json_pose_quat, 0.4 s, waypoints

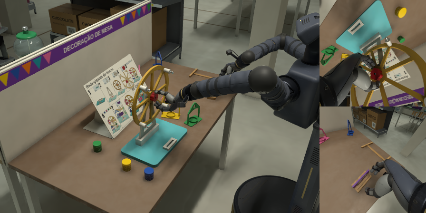R 527 -46 118, 24 40 -89, 73 -67 -11, 50, tips 15 14 124, 24 79 126, 6 79 125, -10 40 66, -21 39 60. L 475 535 255, 97 25 2, -4 9 99, 50, tips 15 -14 124, 24 -79 125, 7 -79 125, -10 -40 66, -22 -40 59. Base. Camera -457 1439 1049, 60 -59 -54, -70 -71 0
{"right": {"position": [0.527, -0.046, 0.118], "rotation": [0.141, -0.894, -0.379, -0.193], "gripper": 0.050, "thumb": [0.015, 0.014, 0.124], "index": [0.024, 0.079, 0.126], "middle": [0.006, 0.079, 0.125], "ring": [-0.010, 0.040, 0.066], "little": [-0.021, 0.039, 0.060]}, "left": {"position": [0.475, 0.535, 0.255], "rotation": [0.465, 0.402, 0.573, 0.542], "gripper": 0.050, "thumb": [0.015, -0.014, 0.124], "index": [0.024, -0.079, 0.125], "middle": [0.007, -0.079, 0.125], "ring": [-0.010, -0.040, 0.066], "little": [-0.022, -0.040, 0.059]}, "base": [0.000, 0.000, 0.000]}

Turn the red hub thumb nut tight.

{"right": {"position": [0.528, -0.046, 0.117], "thumb": [0.014, 0.014, 0.124], "index": [0.024, 0.080, 0.126], "little": [-0.021, 0.039, 0.059]}, "left": {"position": [0.476, 0.535, 0.257], "rotation": [0.649, 0.133, 0.685, 0.305], "little": [-0.021, -0.040, 0.059]}}
